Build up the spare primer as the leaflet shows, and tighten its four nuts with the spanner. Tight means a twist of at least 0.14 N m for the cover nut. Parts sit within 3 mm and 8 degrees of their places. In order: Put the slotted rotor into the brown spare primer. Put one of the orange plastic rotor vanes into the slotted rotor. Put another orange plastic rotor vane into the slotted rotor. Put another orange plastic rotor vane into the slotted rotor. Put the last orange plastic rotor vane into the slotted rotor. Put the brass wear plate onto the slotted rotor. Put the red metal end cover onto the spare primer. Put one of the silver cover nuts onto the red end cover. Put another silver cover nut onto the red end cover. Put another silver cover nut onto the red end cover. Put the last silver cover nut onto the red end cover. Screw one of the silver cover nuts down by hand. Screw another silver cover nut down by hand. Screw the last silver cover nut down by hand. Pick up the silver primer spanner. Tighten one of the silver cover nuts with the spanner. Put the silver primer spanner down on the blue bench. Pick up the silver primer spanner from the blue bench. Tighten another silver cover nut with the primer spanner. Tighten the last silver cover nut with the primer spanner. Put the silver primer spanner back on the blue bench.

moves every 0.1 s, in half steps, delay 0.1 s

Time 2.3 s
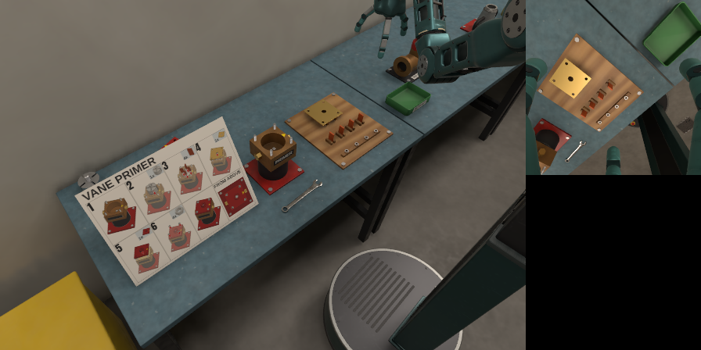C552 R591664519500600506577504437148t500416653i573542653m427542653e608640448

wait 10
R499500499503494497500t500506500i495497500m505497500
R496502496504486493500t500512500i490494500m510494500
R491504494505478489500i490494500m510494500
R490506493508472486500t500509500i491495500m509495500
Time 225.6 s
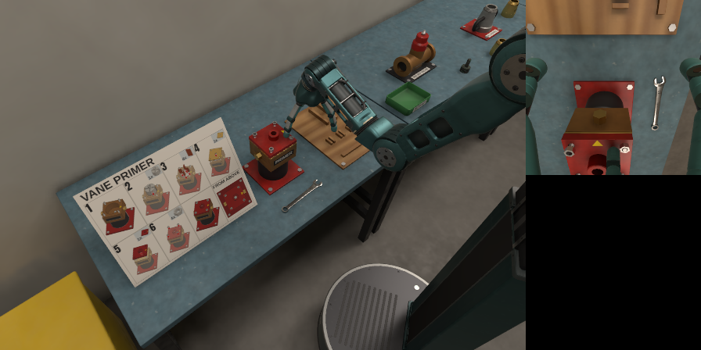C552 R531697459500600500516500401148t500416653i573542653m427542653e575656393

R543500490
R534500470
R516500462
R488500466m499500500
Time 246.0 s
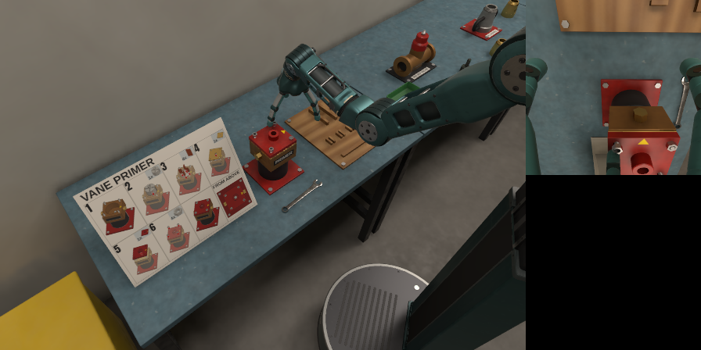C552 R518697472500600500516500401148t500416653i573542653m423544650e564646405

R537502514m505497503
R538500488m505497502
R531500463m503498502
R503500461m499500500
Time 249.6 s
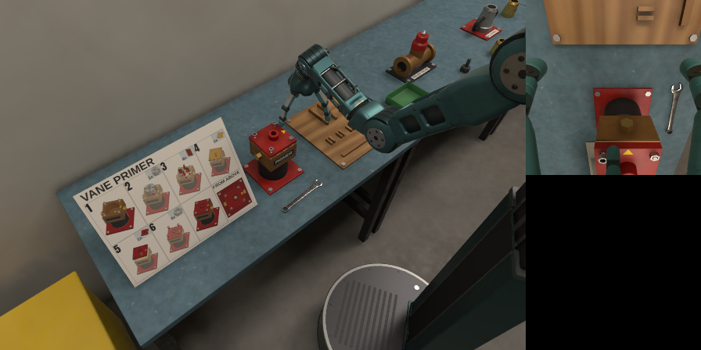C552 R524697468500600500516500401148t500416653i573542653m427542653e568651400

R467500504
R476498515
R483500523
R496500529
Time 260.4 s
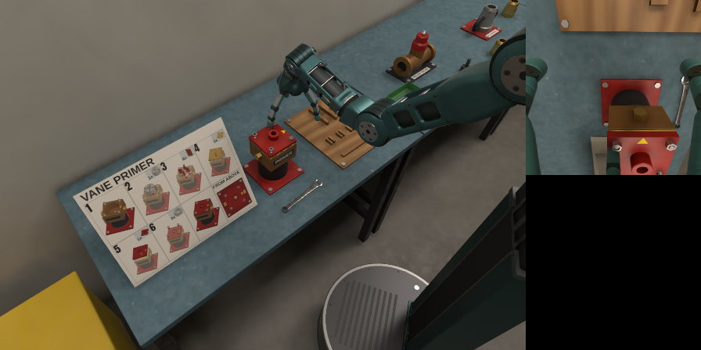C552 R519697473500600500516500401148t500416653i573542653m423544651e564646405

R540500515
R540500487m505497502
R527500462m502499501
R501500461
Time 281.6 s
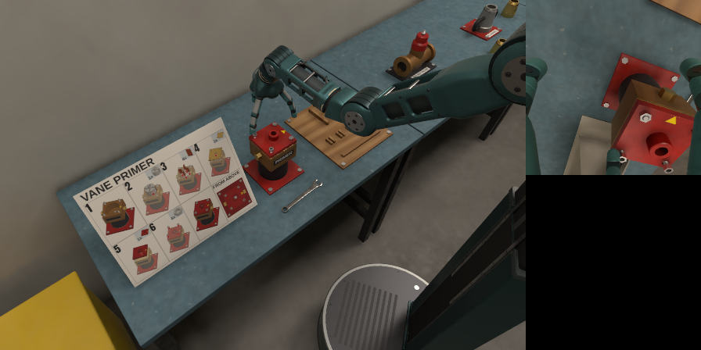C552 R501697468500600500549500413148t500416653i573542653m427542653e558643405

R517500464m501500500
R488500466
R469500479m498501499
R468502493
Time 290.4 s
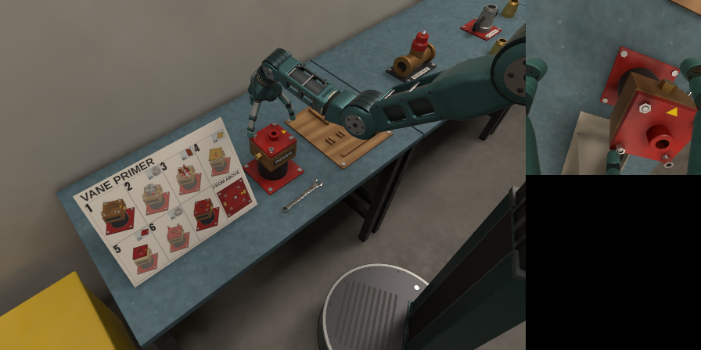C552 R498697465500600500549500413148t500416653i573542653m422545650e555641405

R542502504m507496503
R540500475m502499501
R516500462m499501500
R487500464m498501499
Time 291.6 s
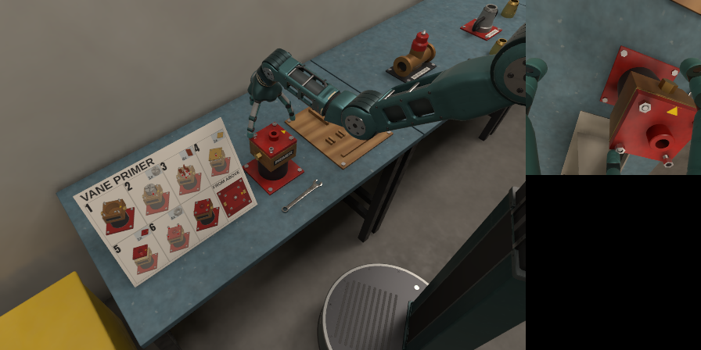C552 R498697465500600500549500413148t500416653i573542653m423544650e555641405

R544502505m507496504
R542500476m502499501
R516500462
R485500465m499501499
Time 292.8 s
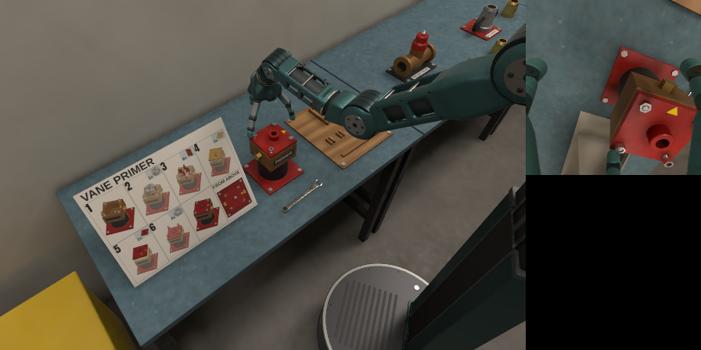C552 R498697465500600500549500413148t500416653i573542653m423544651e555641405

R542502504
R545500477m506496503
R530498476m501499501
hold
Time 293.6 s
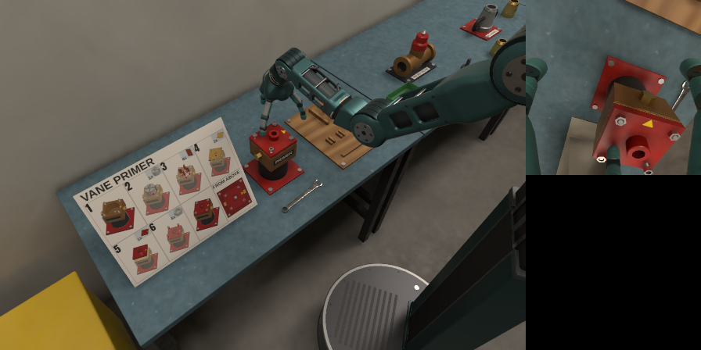C552 R506697464500600500549500413148t500416653i573542653m428542653e561646402

R488500485
R475500473
R470502477
R471500491
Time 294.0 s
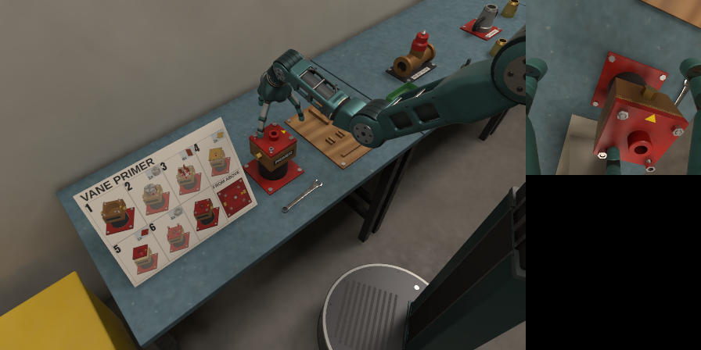C552 R503697461500600500549500413148t500416653i573542653m427542653e559646401

R472500506
R476498517
R486500526
R498500530
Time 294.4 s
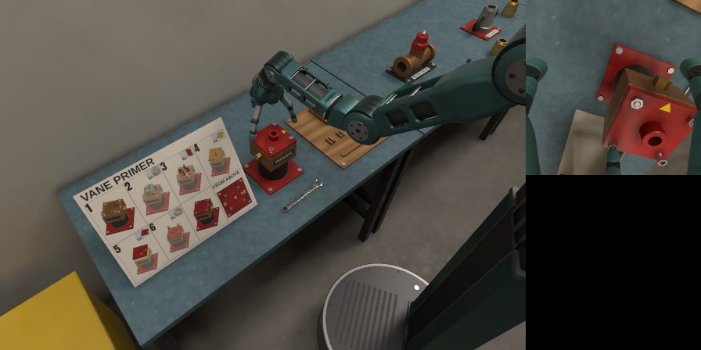C552 R498697462500600500550500413148t500416653i573542653m424544651e555642403

R515500531m505497502
R531500525
R541502502m505497502
R538500475m501500501
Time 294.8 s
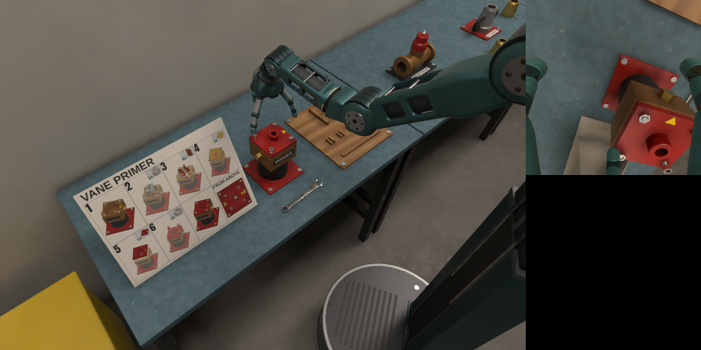C552 R501697468500600500549500413148t500416653i573542653m428542652e558643405

R514500463m499500500
R485500465
R471500479
R469502492
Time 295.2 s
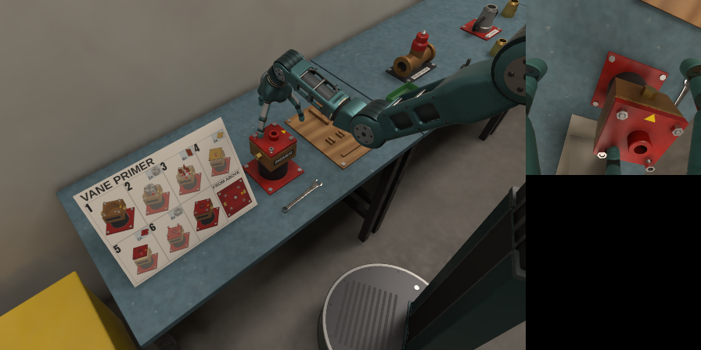C552 R503697461500600500549500413148t500416653i573542653m428542653e559646401

R472500506
R476498517
R486500526
R498500530
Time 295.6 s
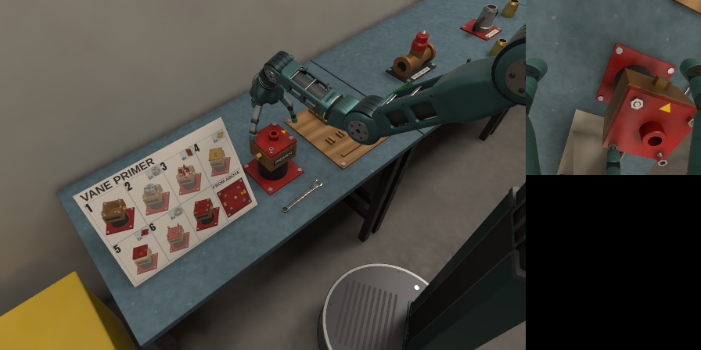C552 R498697462500600500550500413148t500416653i573542653m424544651e555642403

R515500531m505497502
R531500527
R541502502m505497502
R538500475m501500501
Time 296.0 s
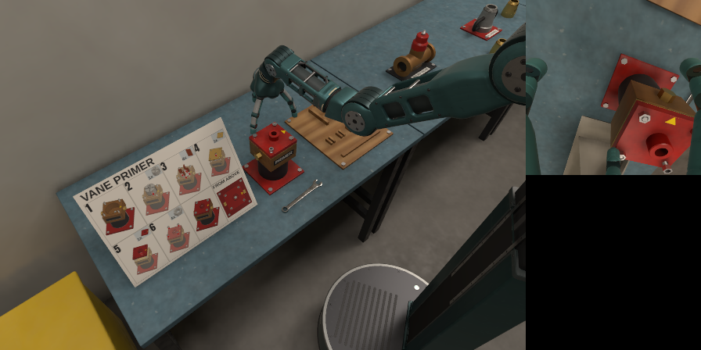C552 R501697468500600500549500413148t500416653i573542653m427542652e558643405

R514500463m499500500
R488500466
R471500479
R469502492
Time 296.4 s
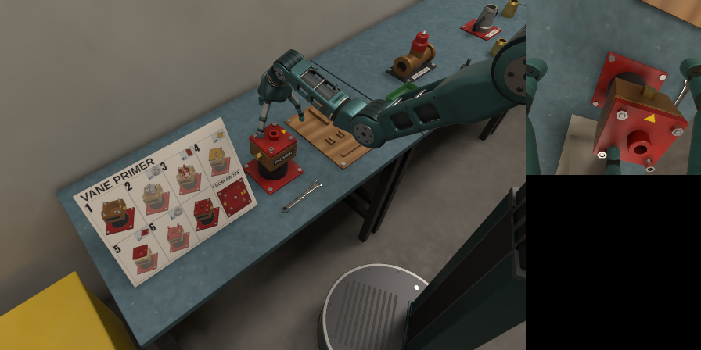C552 R503697461500600500549500413148t500416653i573542653m428542653e559646401

R472500506
R476498515
R486498524
R497500531
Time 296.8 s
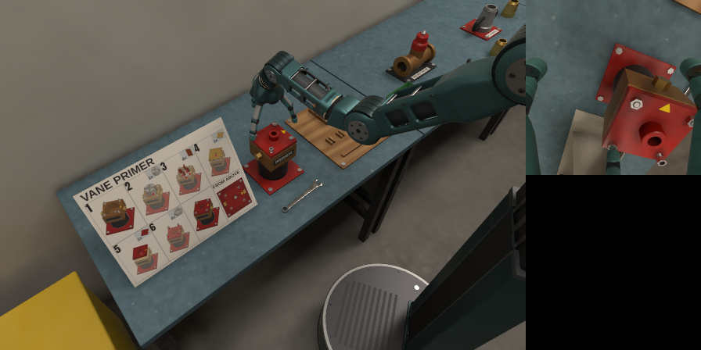C552 R498697462500600500550500413148t500416653i573542653m424544651e555642403

R514502533m505497502
R529502528
R541500502m505497502
R540498475m501499501
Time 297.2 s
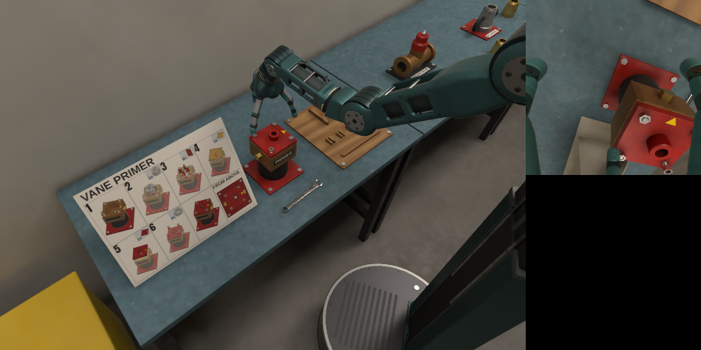C552 R501697468500600500549500413148t500416653i573542653m427542652e558643405

R514500463
R485500465m499501500
R471500479
R469502492
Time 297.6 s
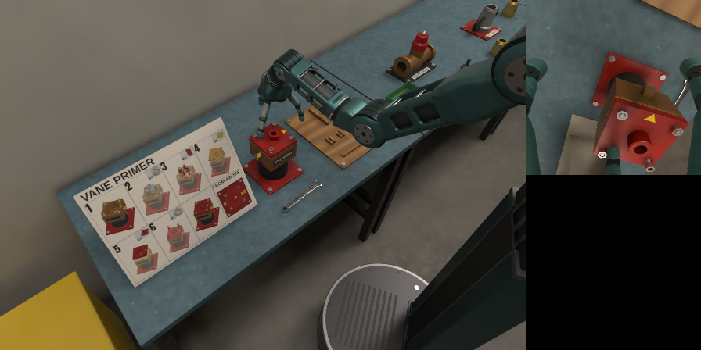C552 R503697461500600500549500413148t500416653i573542653m428542653e559646401

R472500506
R476498515
R486500524
R497500531
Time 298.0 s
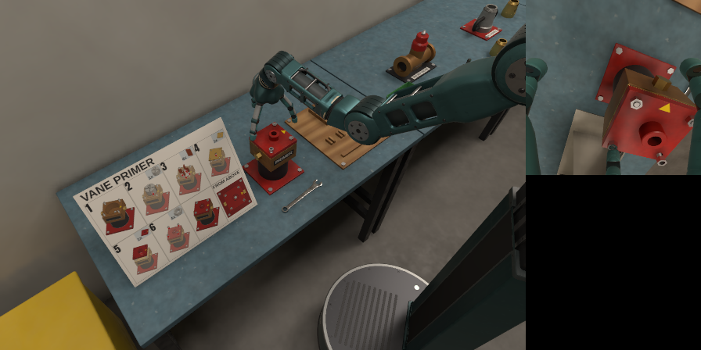C552 R498697462500600500550500413148t500416653i573542653m424544651e555642403

R514500533m505497502
R531500527
R541502502m505497501
R538500475m501500500
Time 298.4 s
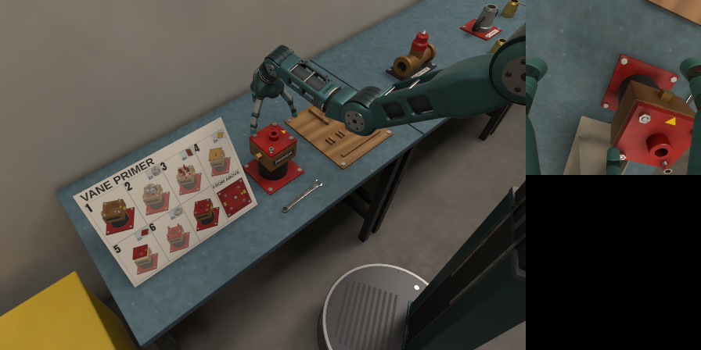C552 R501697468500600500549500413148t500416653i573542653m428542653e558643405

R514500463m499501500
R485500465
R471500479
R469502492
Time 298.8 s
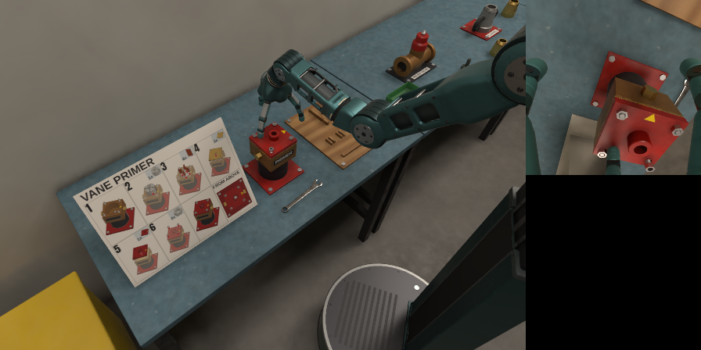C552 R502697460500600500549500413148t500416653i573542653m427542653e559646401

R472500506
R476498517
R487500524
R498500530m504498501
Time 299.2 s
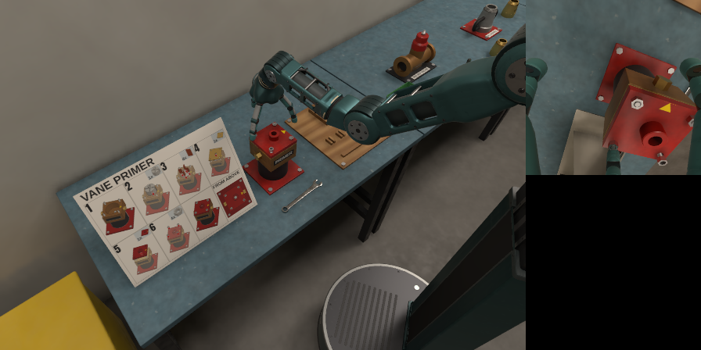C552 R498697462500600500550500413148t500416653i573542653m424544651e555642403

R516500532m505497502
R529500528m506497502
R540502500
R540500477m501500500
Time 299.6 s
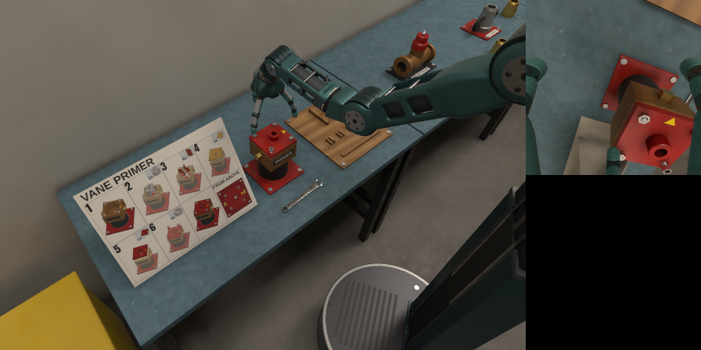C552 R501697468500600500549500413148t500416653i573542653m428542653e558643405

R525500476m499501500
hold
hold
hold
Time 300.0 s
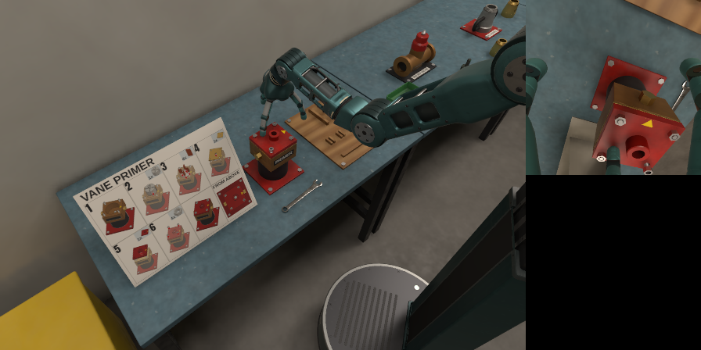C552 R506697464500600500549500413148t500416653i573542653m427542653e561646402

R501500502
hold
R495500491
R484500478
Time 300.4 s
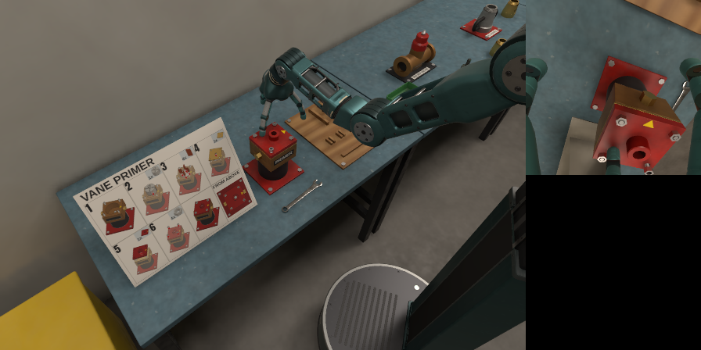C552 R506697464500600500549500413148t500416653i573542653m427542653e561646402

R475500477
R471500485
R471500498
R474500510
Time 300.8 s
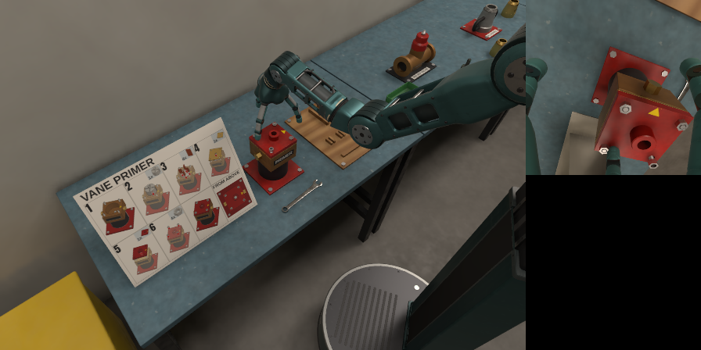C552 R501697460501600500550499413148t500416653i573542653m427542653e558645401

R479498523
R490500529
R505502532
R524502532m505497502
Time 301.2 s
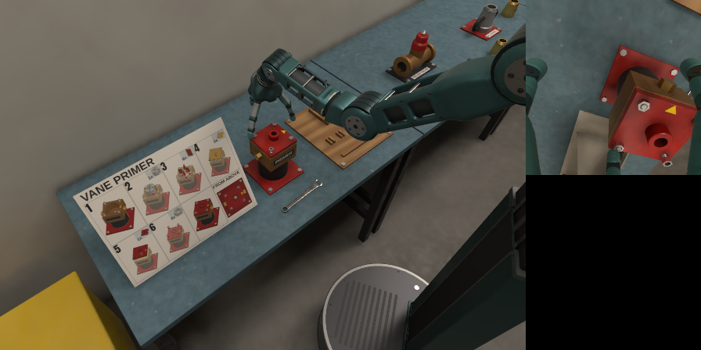C552 R497697464500600500549500413148t500416653i573542653m424544651e555641405

R538500516m506497502
R542498487m503498501
R529500468
R500500464m499501500
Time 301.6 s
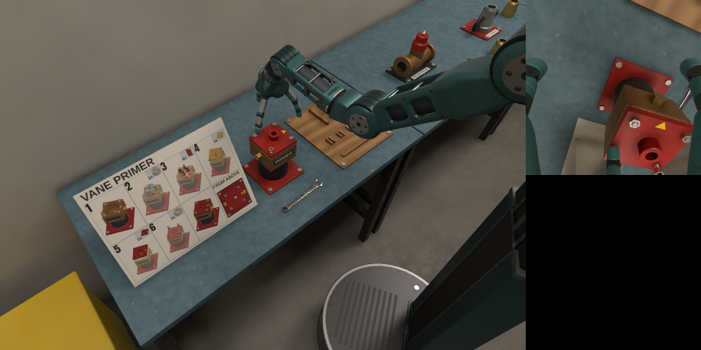C552 R505697466500600500549500413148t500416653i573542653m429541653e560646402

R476500470
R468502484
R470502500
R474498512
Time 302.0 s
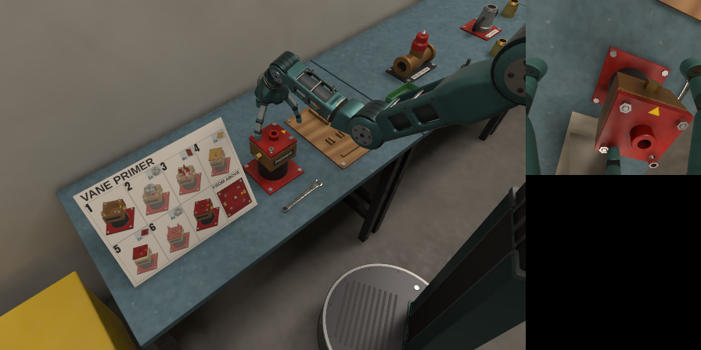C552 R501697460501600500549500413148t500416653i573542653m427542653e558645401

R480498522m501499500
R491500529m503498501
R507502531
R522502530m505497502
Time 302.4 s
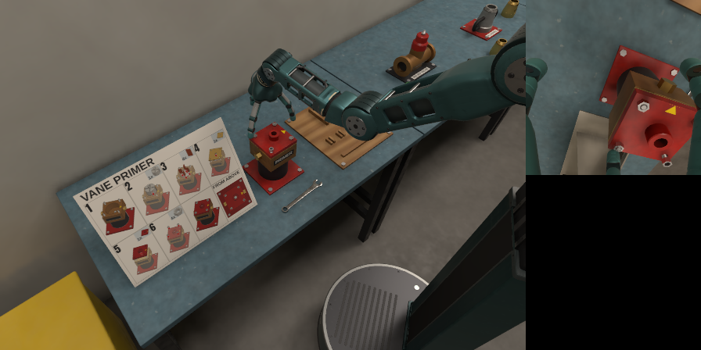C552 R498697464500600500549500413148t500416653i573542653m423544651e555641405

R536502517m506497503
R542500487
R528498466m501500500
R499500462
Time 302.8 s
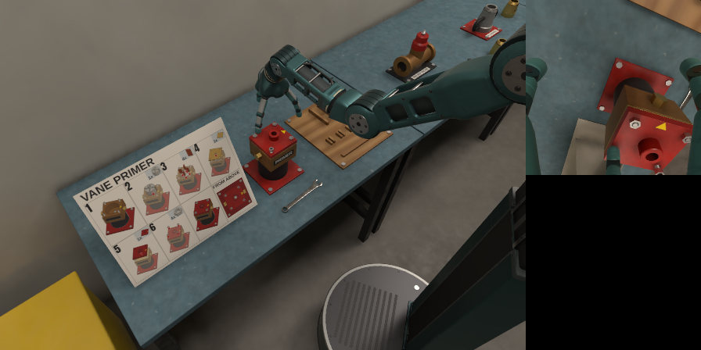C552 R505697464500600500549500413148t500416653i573542653m429541653e560646402

R477502472m499501499
R469502486
R470500500
R473498512m499501500
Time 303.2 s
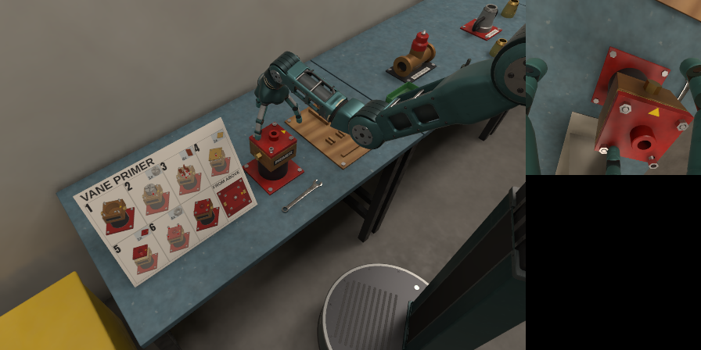C552 R501697460501600500550499413148t500416653i573542653m426543652e558645401

R478498521
R491500527
R507502531m504497503
R522500532m505497503
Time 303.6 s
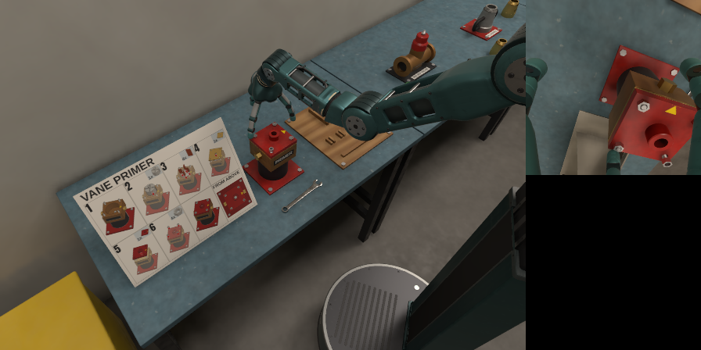C552 R498697464500600500549500413148t500416653i573542653m423544651e555641405

R536500517m507496503
R545500488m507496503
R530500466m502499501
R498500460
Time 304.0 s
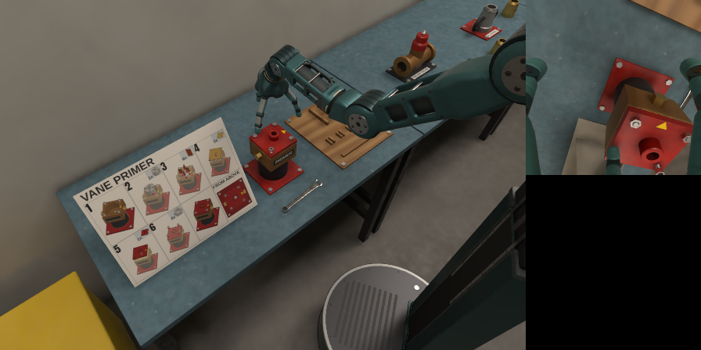C552 R505697464500600500549500413148t500416653i573542653m429541654e560646402

R474500469m499500499
R467502486
R473502501m499501499
R472500510m498501499
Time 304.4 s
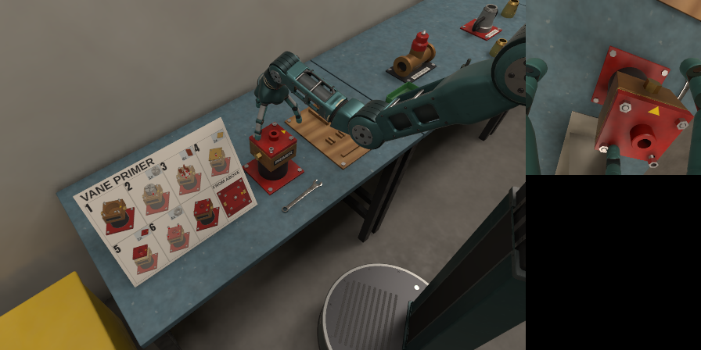C552 R501697460500600500550499413148t500416653i573542653m427542652e558645401

R476500517
R480500522
R493500526
R506498534m503499502
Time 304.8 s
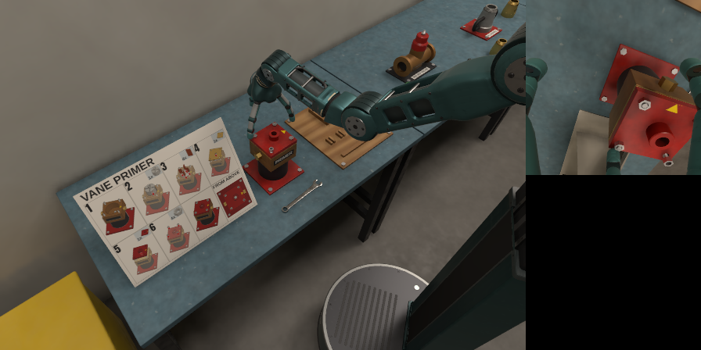C552 R496697464500600500549500413148t500416653i573542653m426543652e554640405

R523498528m501499501
R539500513
R543500495
R537500478
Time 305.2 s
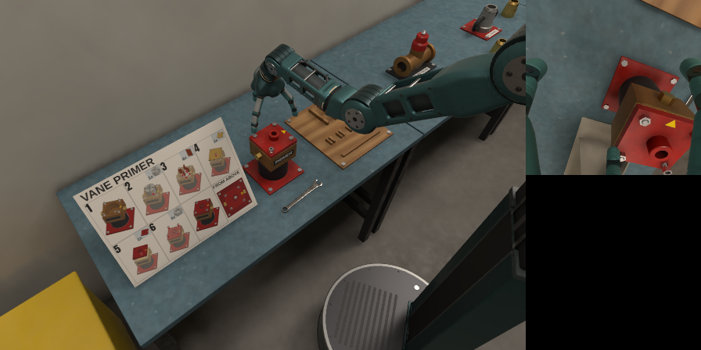C552 R502697468500600500549500413148t500416653i573542653m427542653e558643405

R515500467
R488500462
R472500470
R469502486
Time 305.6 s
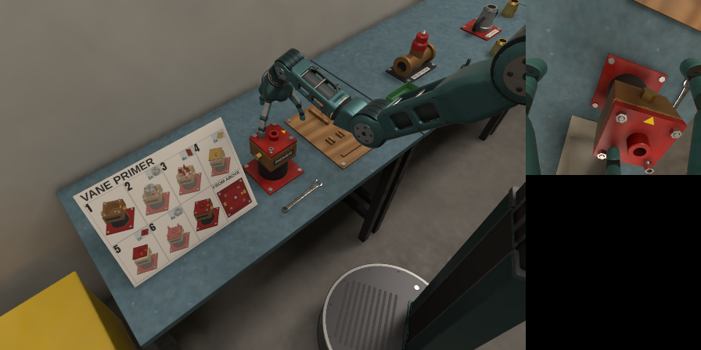C552 R504697461500600500549500413148t500416653i573542653m427542653e559646400

R473502501
R474498512
R478500516
R482500521
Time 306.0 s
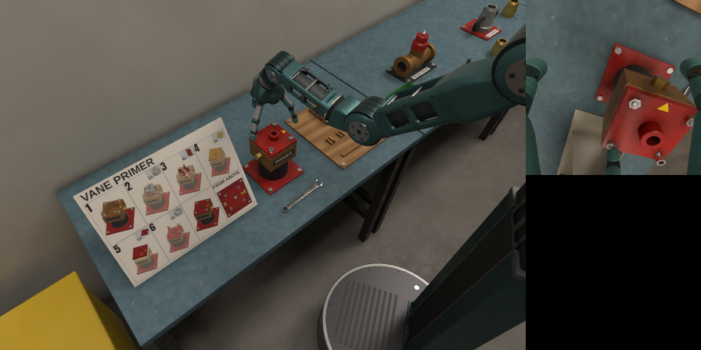C552 R498697461500600500549500413148t500416653i573542653m424544651e555643403

R493502526m503498501
R507500531
R523498528
R540498515
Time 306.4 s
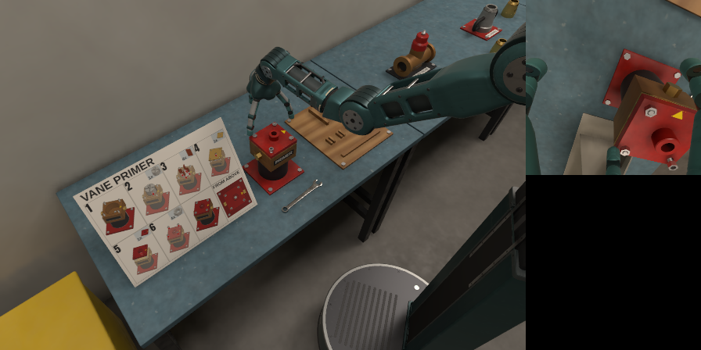C552 R498697467500600500549500413148t500416653i573542653m428542653e555639407

R543500495m499500500
R536502476
R520500473
R507500485
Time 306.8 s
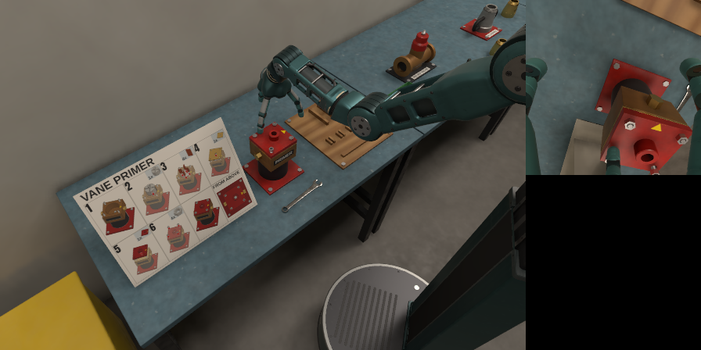C552 R506697465500600500549500413148t500416653i573542653m427542652e561646402

hold
hold
hold
hold
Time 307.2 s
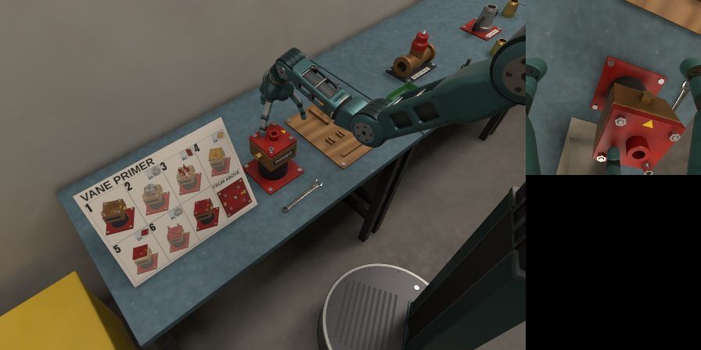C552 R506697464500600500549500413148t500416653i573542653m427542653e561646402

R488500485
R474500471
R468500478
R471500491
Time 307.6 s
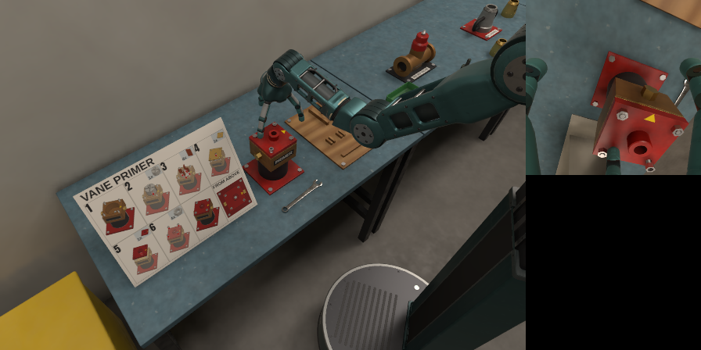C552 R503697461500600500549500413148t500416653i573542653m427542653e559646401

R474498505
R475498513
R480502520
R487502524m503498501
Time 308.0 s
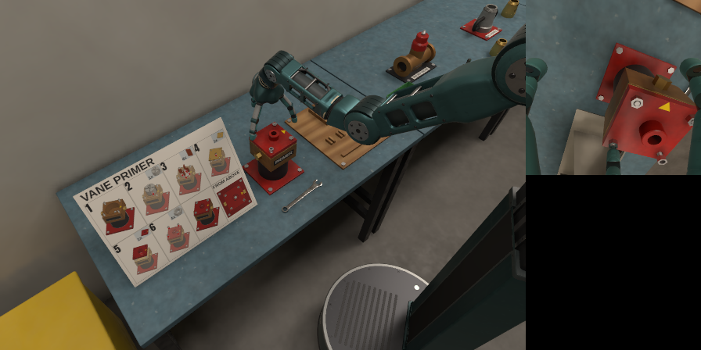C552 R498697462500600500549500413148t500416653i573542653m425543652e555642403

R500500530
R514498531
R531498521m500500501
R543500506m499500500
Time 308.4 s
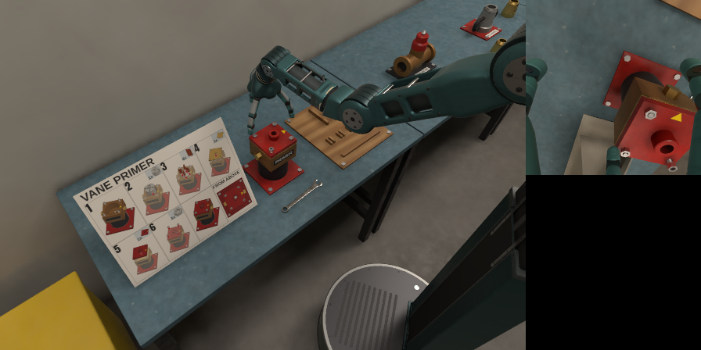C552 R498697468500600500549500413148t500416653i573542653m428542653e555640407

R541502485
R528500471
R501500463
R479500465
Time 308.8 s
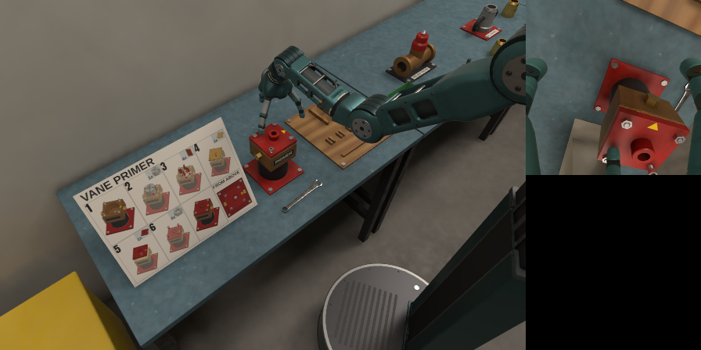C552 R506697464500600500549500413148t500416653i573542653m427542653e560646402

R469500479
R472502493
R474500505
R473498514
